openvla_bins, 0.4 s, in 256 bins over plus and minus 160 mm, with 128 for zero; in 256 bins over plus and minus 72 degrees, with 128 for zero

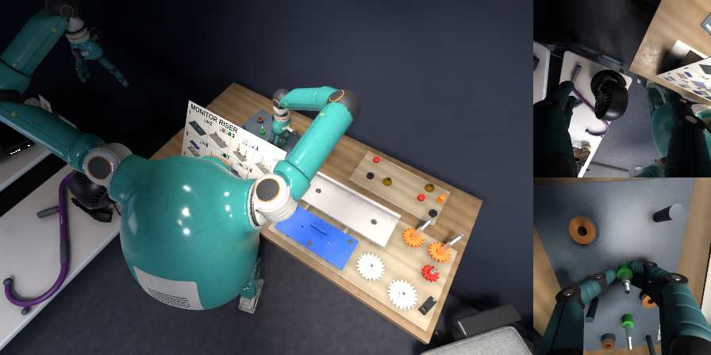R 60 -145 1286, 1 58 82, -71 58 -40, 17, tips 0 -17 145, 12 17 146, -12 18 146. L -536 -325 1007, 3 54 84, 97 19 -16, 126, tips 0 75 145, 12 -74 147, -12 -74 147. Base. Camera 1876, -3 -54 -84

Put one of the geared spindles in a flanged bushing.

134 113 92 128 128 128 37 128 127 128 128 129 128 128 128 128 128 128 128 128 128 128 255 128 128 128 128 128 128 128 128 128 128 128 128
